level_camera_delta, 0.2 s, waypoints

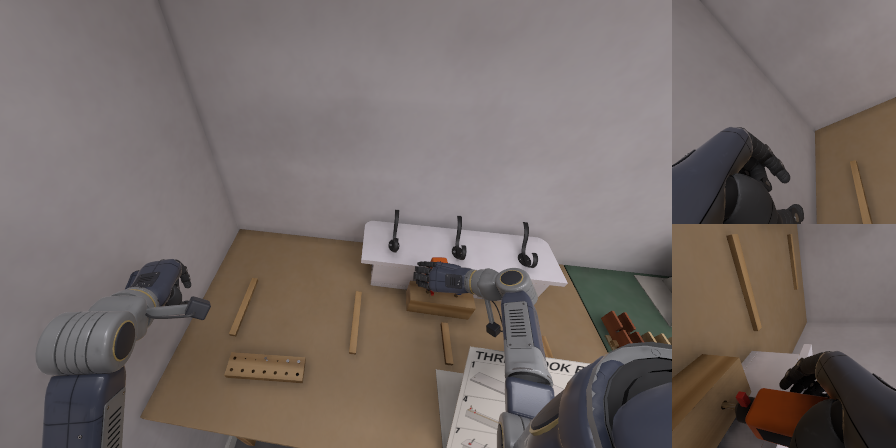R 282 699 467, 4 74 68, -100 1 4, 66, tips 14 7 124, 21 87 125, 4 87 125, -13 88 122, -28 90 109. L -293 491 295, -5 97 26, 20 26 -95, 13, tips 15 -27 124, 15 -67 126, 6 -43 74, -10 -41 66, -22 -39 60. Base. Camera 1707, 0 71 70, 100 0 0

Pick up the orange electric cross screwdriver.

R500502500500500500501t500500500i500500500m500500500r500500500l500500500 L500500500500500500501t500500500i500500500m500500500r500500500l500500500 B500500500
